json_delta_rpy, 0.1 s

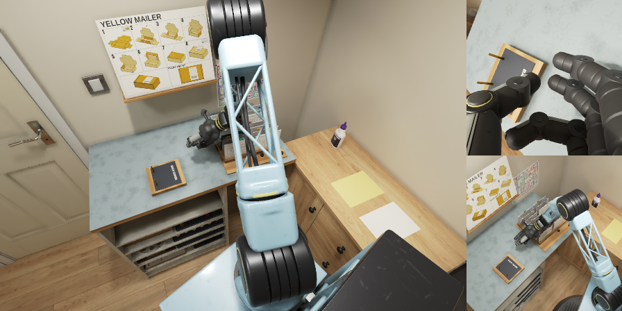R 708 -172 121, 49 54 -68, 17 -83 -53, 9, tips 0 -17 176, 30 19 178, 0 15 178, -30 -25 119. Camera 1 154 906, 51 -41 -76, -63 -78 0

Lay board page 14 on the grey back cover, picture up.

{"arm": {"position": {"x": 2.2, "y": -18.8, "z": 9.4}, "rotation": {"roll": -3.0, "pitch": -0.8, "yaw": 3.2}, "grip": 0.05}}
